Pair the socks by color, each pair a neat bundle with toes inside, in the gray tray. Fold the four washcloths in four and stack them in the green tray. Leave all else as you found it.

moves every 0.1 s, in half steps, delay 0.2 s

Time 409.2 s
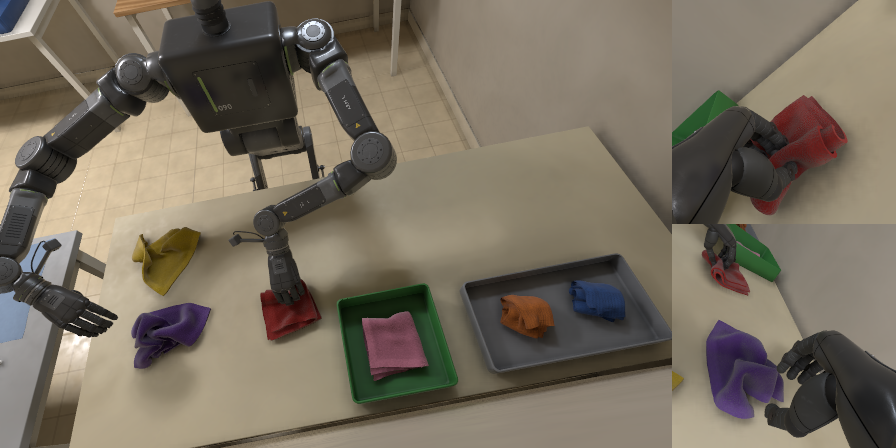C560 R331692303523597489587474459039t515520624i521574625m504574625r488575621l472577609e296643392 L441716321504598482482519597007t518459622i521437626m504438625r487442622l473442609e505647379

L504458491492500500500e503478495
L502458491494500500500
L502462493494500500500t501477489
L503468495494502500500
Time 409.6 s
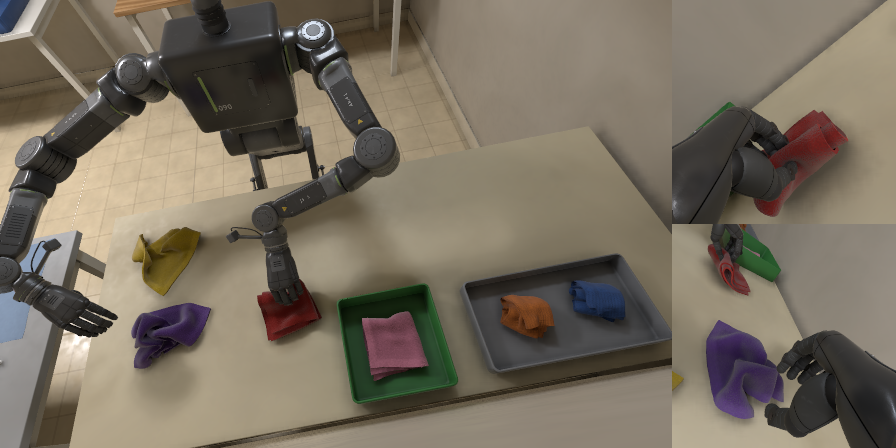C560 R331692303523597489587474459039t515520624i521574625m504574625r488575621l472577609e296643392 L441709319504597477483524596006t518459621i521437626m504438625r487443622l473443609e507643379

L503476497
L503484497r500502499
L502492500i499520493
hold
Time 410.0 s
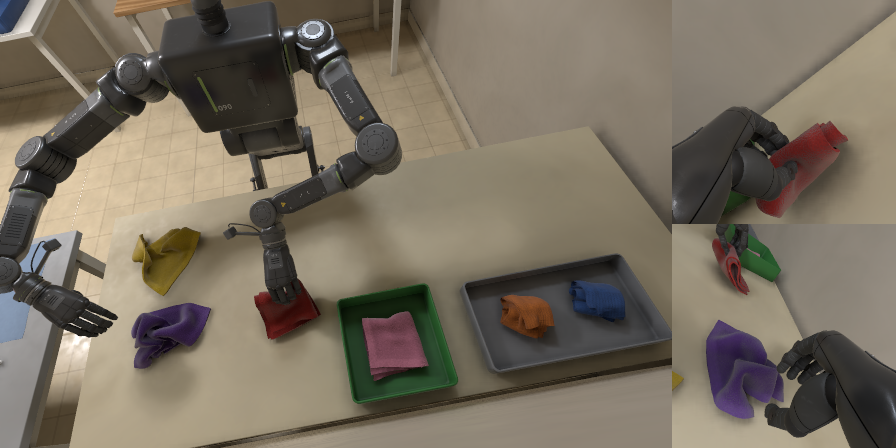C560 R331692303523597489587474459039t515520624i521574625m504574625r488575621l472577609e296643392 L442704317504596474484527595006t518459621i521437626m504438625r487443622l473443609e508640379

hold
Lt501476489l500501500
L502490501498500499500m501511496
L506474499496500499500i498520492
L509454494492500500500i498521492r501502500l500501500e508476498
L512440491491500498500t500476488e510468498
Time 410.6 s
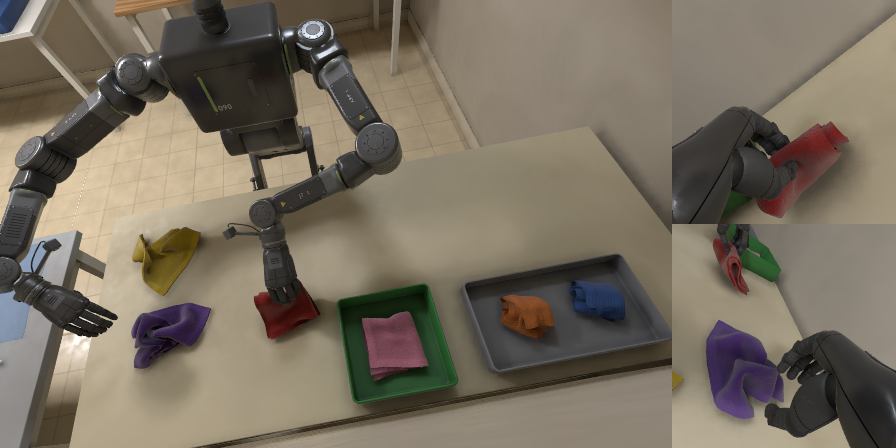C560 R331692303523597489587474459039t515520624i521574625m504574625r488575621l472577609e296643392 L442703317504596473484527595006t519458622i522437626m504438626r487444622l472443609e508640379

L512432491491500498500e512462499
L514428488489500499500
L517428485489498499500
L519434485489498499500
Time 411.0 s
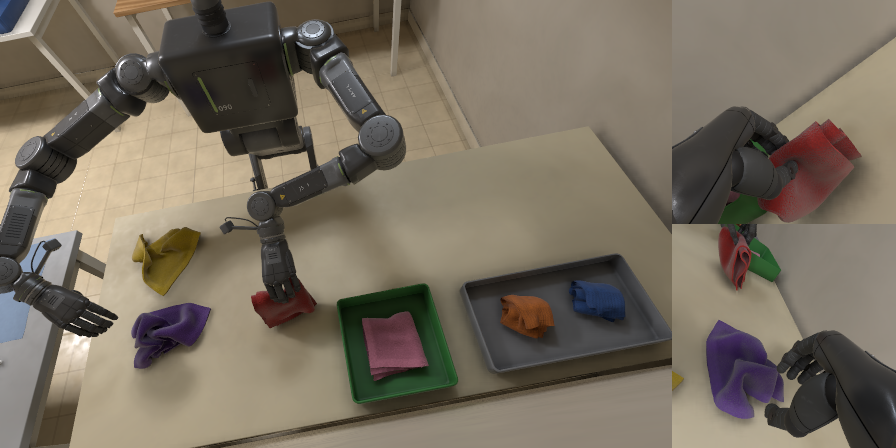C560 R331692303523597489587474459039t515520624i521574625m504574625r488575621l472577609e296643392 L443692315505595468485532593006t518458622i521437626m504439626r488445622l472444609e510634379

L521444485489500499500
L524456482489500499500e512476505
L535464477491500498500
L549470473m500512495
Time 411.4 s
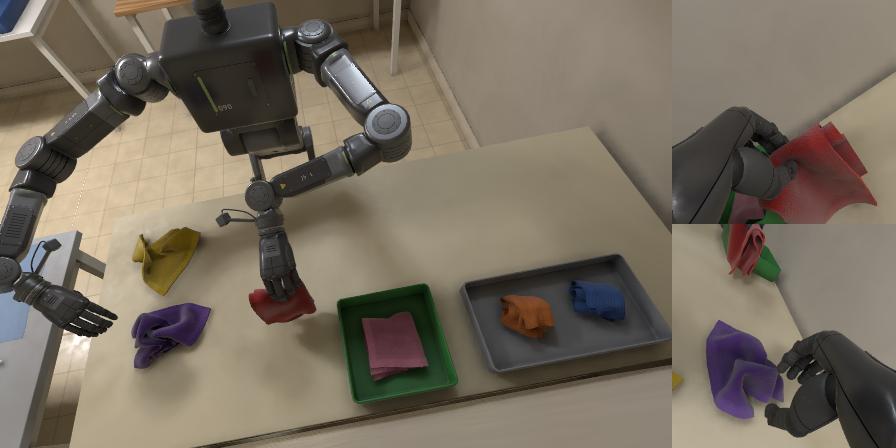C560 R331692303523597489587474459039t515520624i521574625m504574625r488575621l472577609e296643392 L447679311507592462484539591006t518458622i521437626m504438626r488445622l472444609e513629380

L565474471496500499500r500502499
L577474469
L586476466494500500500e545482532
L590478465
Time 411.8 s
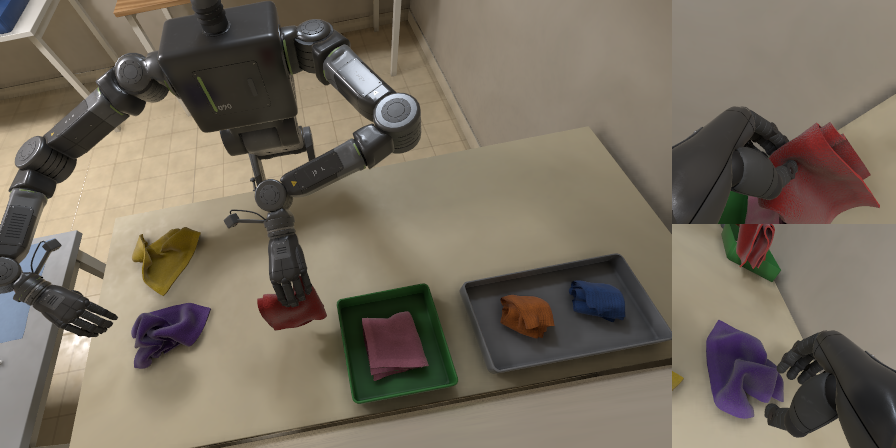C560 R331692303523597489587474459039t515520624i521574625m504574625r488575621l472577609e296643392 L456673306507590458485543589006t518458622i521437626m504439626r488445622l472444609e519625383

R500496502 L592484465496500499500
L590484465496500501500
L588492466496500501500
L584494467496500499500e522496523
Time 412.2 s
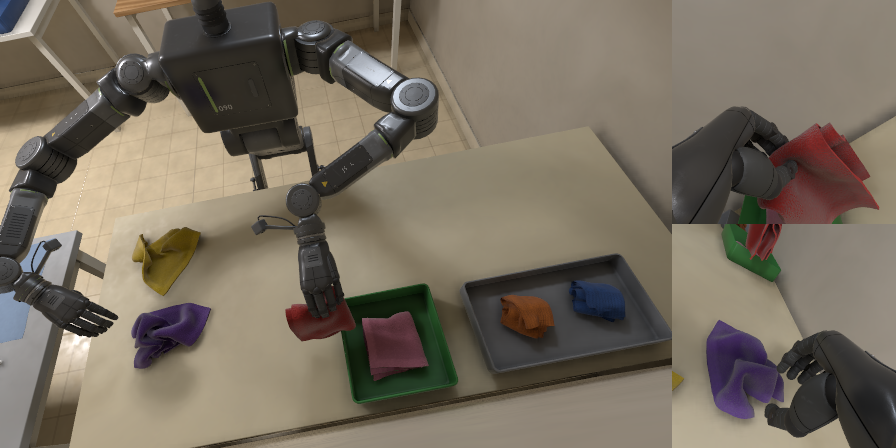C560 R331692303523597489587474459039t515520624i521574625m504574625r488575621l472577609e296643392 L473669298508589455485545588006t518458622i521437626m504439626r488445622l472444609e528622390

L582500465e517496518
L582500463e511498512
L583508463e508504508
L583508463e506506507
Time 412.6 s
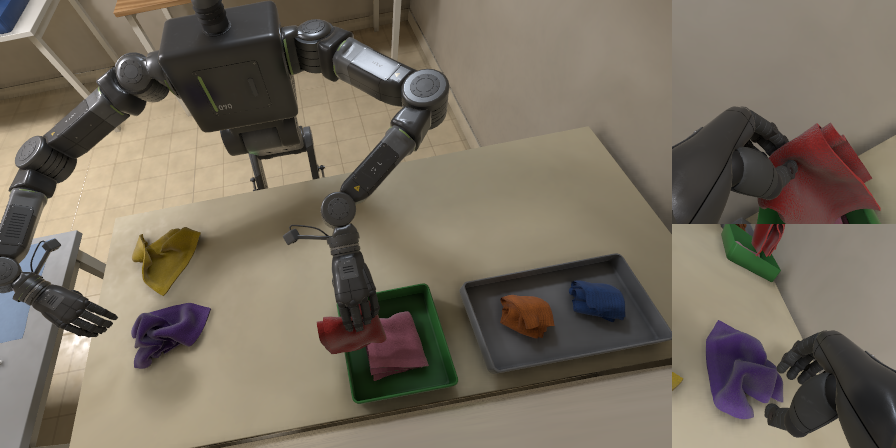C560 R331691303523597489587474459039t515520624i521574625m504574625r488575621l472577609e296643392 L490668290508588453486547587005t518458622i521437626m504439626r488445622l472444609e533622395

L576512467e500506500
L565514471e498508499
L546514478e495508495
L527518485e491510490
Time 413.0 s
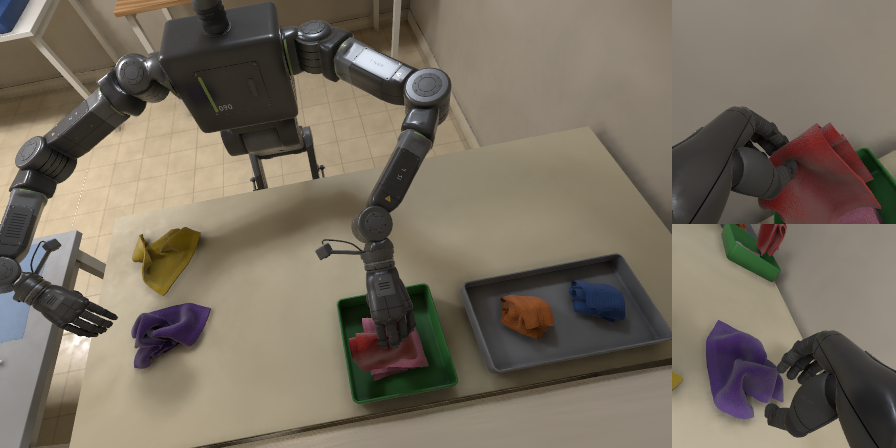C560 R331692303523597489587474459039t515520624i521574625m504574625r488575621l472577609e296643392 L506670283508588454486547587006t518458622i521437626m504439626r488445622l472444609e534623396

L512524491
L505532495
L503536497
L504534499
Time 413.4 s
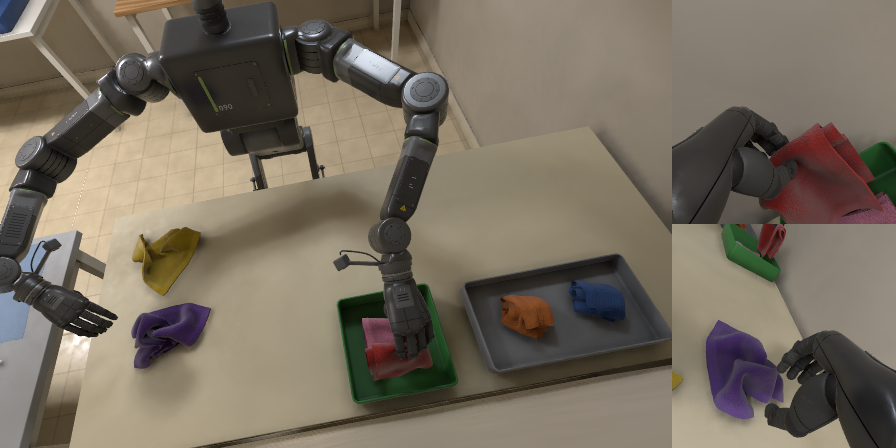C560 R331692303523597489587474459039t515520624i521574625m504574625r488575621l472577609e296643392 L513675279508588453486547587005t518458622i521437626m504439626r488445622l472444609e533624395

L502524500
hold
hold
hold
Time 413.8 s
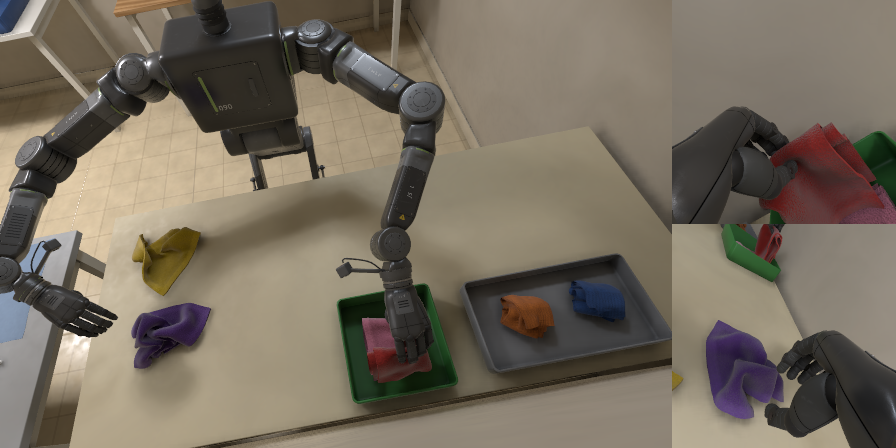C560 R331692303523597489587474459039t515520624i521574625m504574625r488575621l472577609e296643392 L514682278508588454486547587006t518458622i521437626m504439626r488445622l472444609e531629394

hold
hold
hold
hold
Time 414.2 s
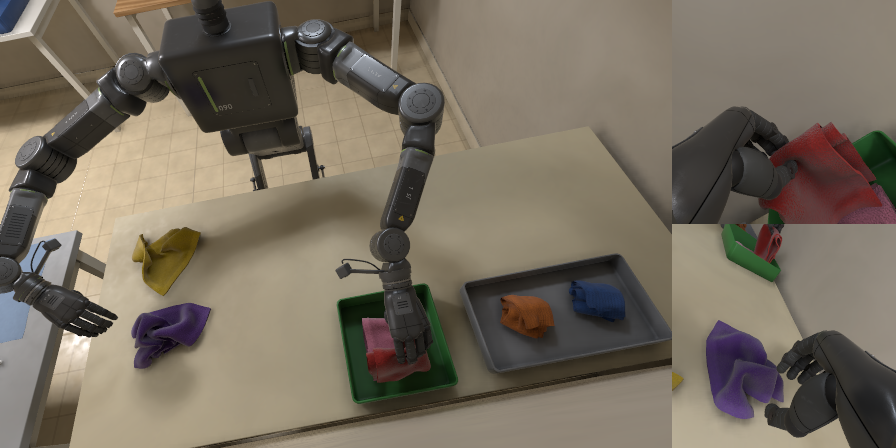C560 R331692303523597489587474459039t515520624i521574625m504574625r488575621l472577609e296643392 L513682278508588453486547587005t518458622i521437626m504439626r488445622l472444609e531629394

hold
hold
hold
hold
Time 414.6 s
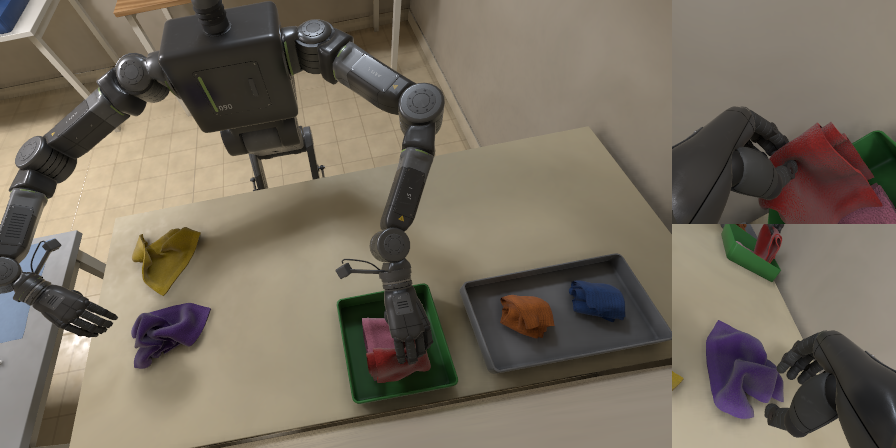C560 R331692303523597489587474459039t515520624i521574625m504574625r488575621l472577609e296643392 L513682278508588453486547587005t518458622i521437626m504439626r488445622l472444609e531629394

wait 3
L503498497
L505500488498500500500
L506500482496500501500
L505502480
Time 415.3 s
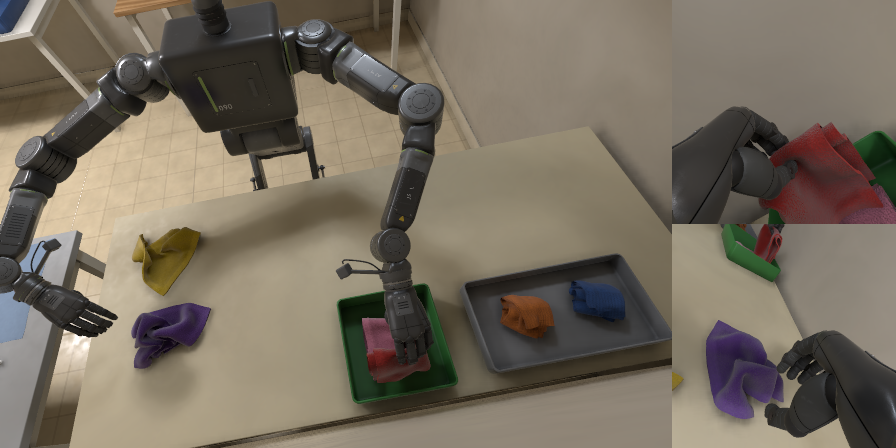C560 R331692303523597489587474459039t515520624i521574625m504574625r488575621l472577609e296643392 L514682277508588453486547587005t518458622i521437626m504439626r488445622l472444609e531629393

L504502484496500499500
L505504488
L503506497496498499500
L501510504
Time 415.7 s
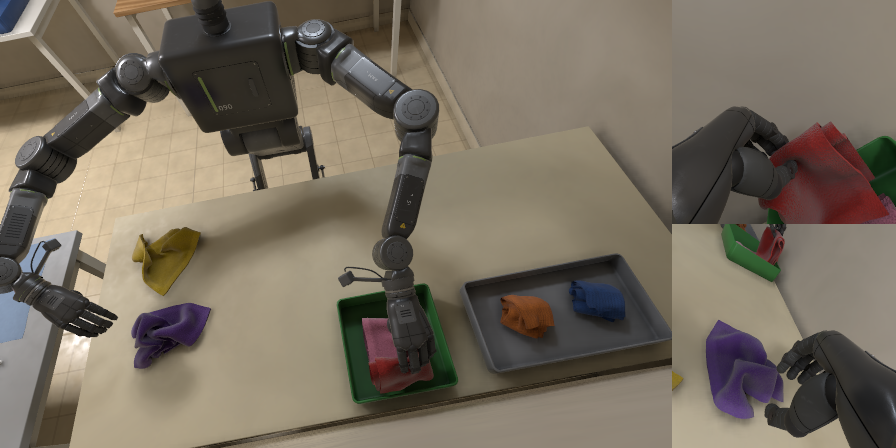C560 R331692303523597489587474459039t515520624i521574625m504574625r488575621l472577609e296643392 L514683273508587452486549586005t518458622i521437626m504439626r488445622l472444609e528631391

L500520510498500500500
L499524515
L498522517500500502500
L499520519502500501500
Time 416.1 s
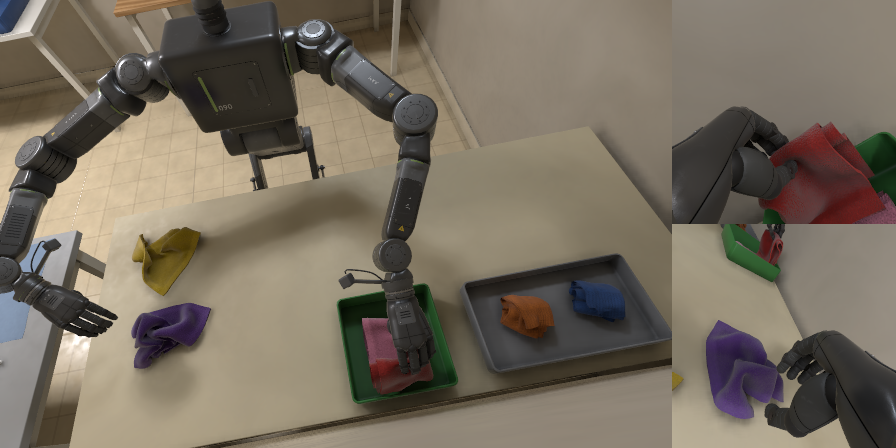C560 R331692303523597489587474459039t515520624i521574625m504574625r488575621l472577609e296643392 L515686274508586450485550585005t518458622i521437626m504439626r488445622l472444609e528634391

L499516523504500501500
L499516527e510496508
L497516530504500501500e510496508
L497516530504500501500
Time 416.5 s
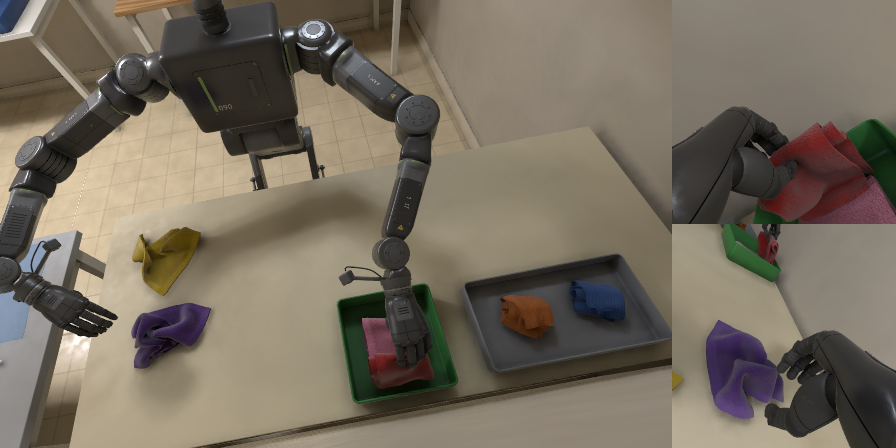C560 R331692303523597489587474459039t515520624i521574625m504574625r488575621l472577609e296643392 L514690278508588452485548586005t518458622i521437626m504439626r488445622l472444609e529636393

L497518530506500500500
L497520528508500500500
L497520528509500502500
L497522530509500502500
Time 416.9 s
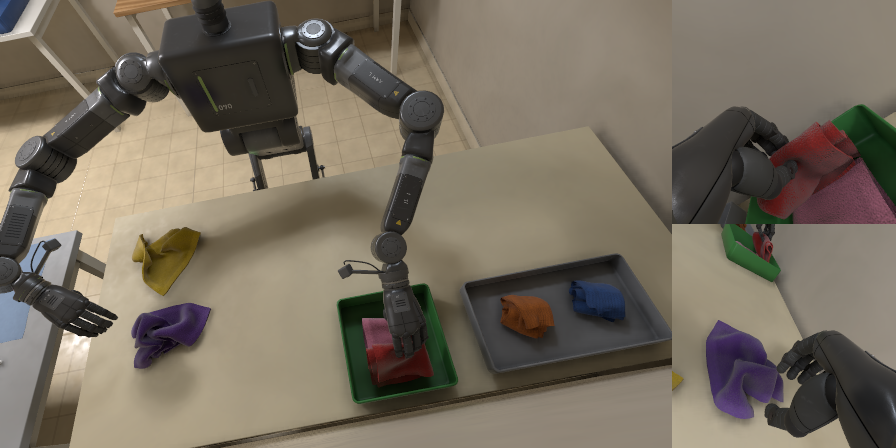C560 R331692303523597489587474459039t515520624i521574625m504574625r488575621l472577609e296643392 L513694282507589455485546588006t518458622i521437626m504439626r488445622l472444609e532636396

L497524530509500502500t501476488i499522492
L497522528511500501500
L498520525511500501500l500501500
L498518523511500501500t501475488
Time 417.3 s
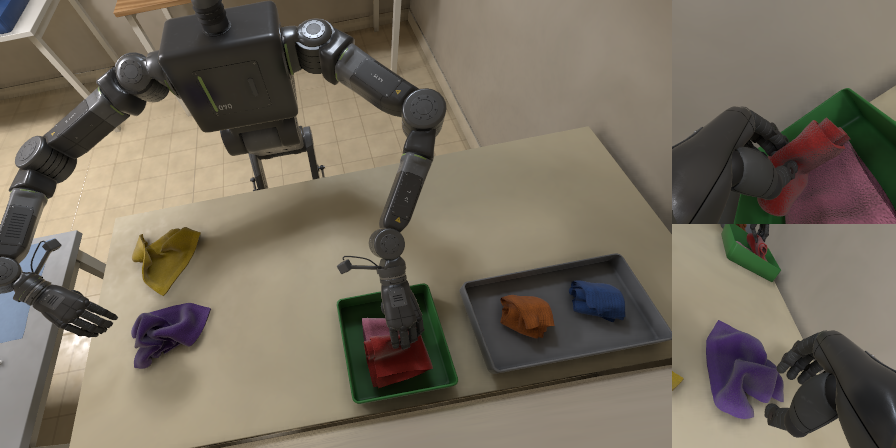C560 R331692303523597489587474459039t515520624i521574625m504574625r488575621l472577609e296643392 L512699288506592461485540590006t518458622i521437626m504439626r488445622l472444609e534636397

L497520521511500501500r500502500
L499518519511500501500
L500516516509500502500m501512495
L499512515507500502500
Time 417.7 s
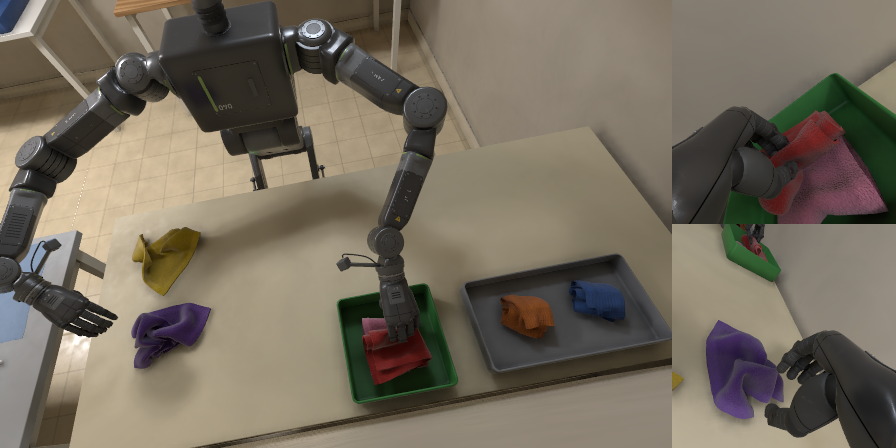C560 R331692303523597489587474459039t515520624i521574625m504574625r488575621l472577609e296643392 L511704293505595468484532593006t518459622i521437627m504439626r487446622l472445609e534635398

L500506508504500501500t501474487
Li499522492r500502499
L500498502
Lt500473487l500501500
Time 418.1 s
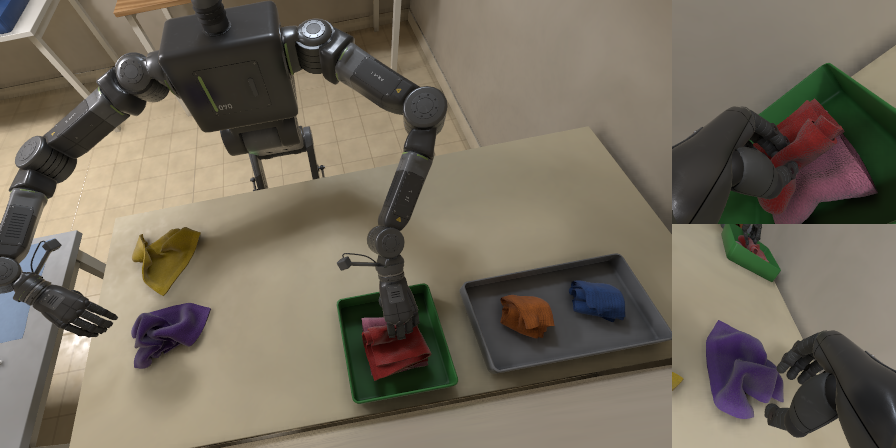C560 R331692303523597489587474459039t515520624i521574625m504574625r488575621l472577609e296643392 L511706295504596473484528595006t519459623i521438626m504440626r487446622l472445609e534635398

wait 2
Li497522491
Lm500512494r500502500
L501500504
L501504506502502500500
L502510508504506501500
L500512508504508501500m501512495
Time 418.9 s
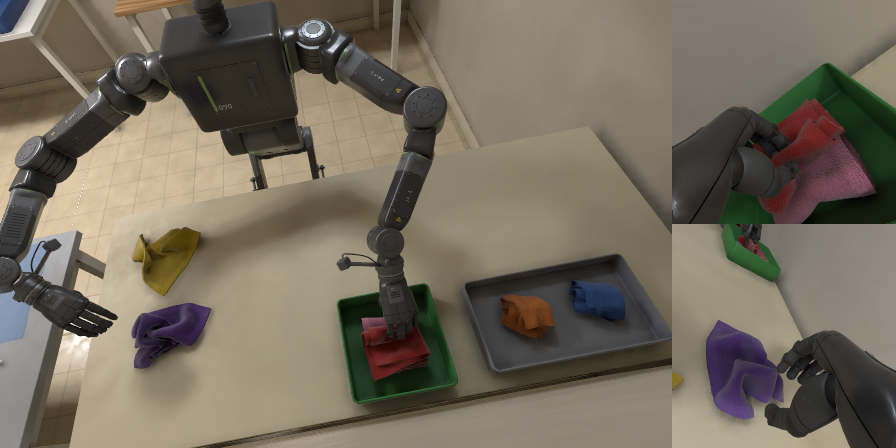C560 R331692303523597489587474459039t515520624i521574625m504574625r488575621l472577609e296643392 L511706295504596473484528595006t519459623i522438627m504440626r487447622l472446609e534635398

L500512510504508501500
L500510510502508500500t500472486
L502506508
hold
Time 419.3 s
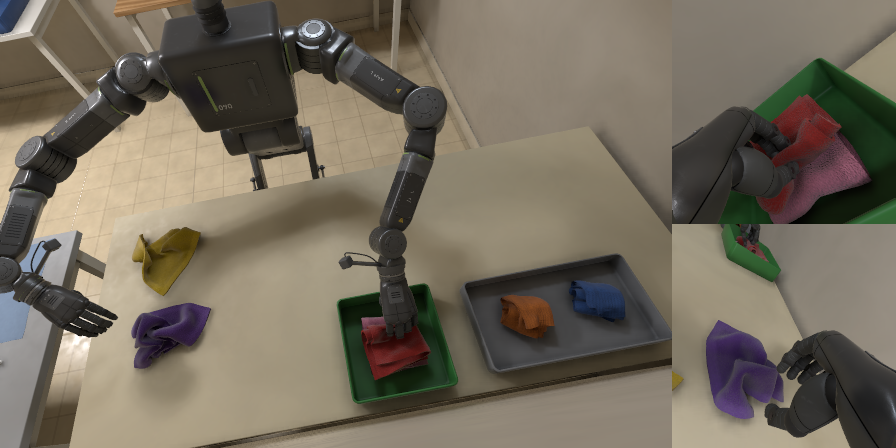C560 R331692303523597489587474459039t515520624i521574625m504574625r488575621l472577609e296643392 L511709297503597475488525596005t519460623i522438627m504441626r487447622l472446609e534635398

L500502502502500501500
L500500502
Le496492493
hold
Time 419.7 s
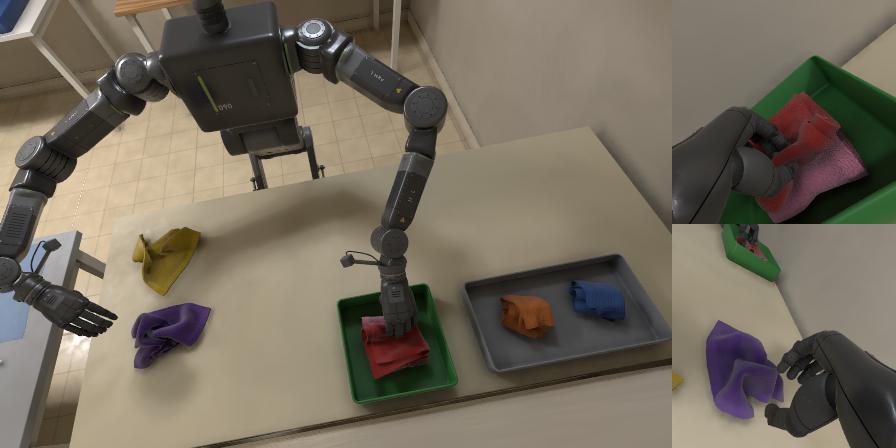C560 R331692303523597489587474459039t515520624i521574625m504574625r488575621l472577609e296643392 L511710298503597476490524597005t520459623i522438627m504441626r487447622l472446609e535635398

hold
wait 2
L501500504t500473487
Lt498483492i498514494m500505496r500495500l499495501
L501500506t496505499i499499498m500493498r500489500l499489501
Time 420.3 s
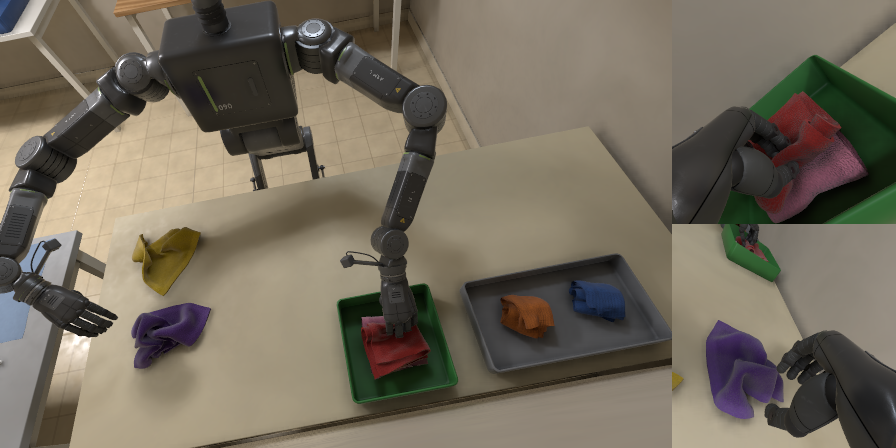C560 R331692303523597489587474459039t515520624i521574625m504574625r488575621l472577609e296643392 L511710297502597476490524597005t520460623i522438627m504441626r487447622l472446609e534634398

L501500506t496520501i499488499m500486499r500480500l500480500
L500500506t496523502i500487499m500486500r501483499l501483500
L500498506t497519501i499488499m500488500r501488499l501488499
L500498506t499507500i499492499m500494500r500495500
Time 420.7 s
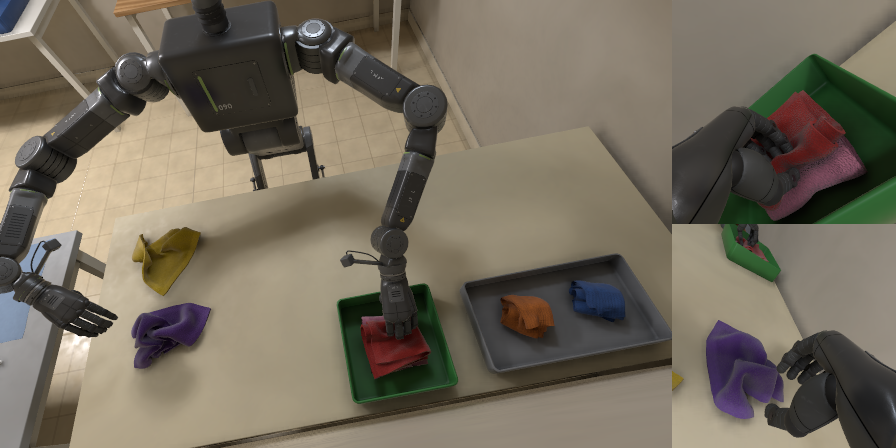C560 R331692303523597489587474459039t515520624i521574625m504574625r488575621l472577609e296643392 L511710298502597477490524597026t516471624i521431625m504430625r487432622l472430610e535634398

L501498506498500500500t500501500i500498500m500499500
L500498506t500498500i500502501m500502500
L500498508
hold
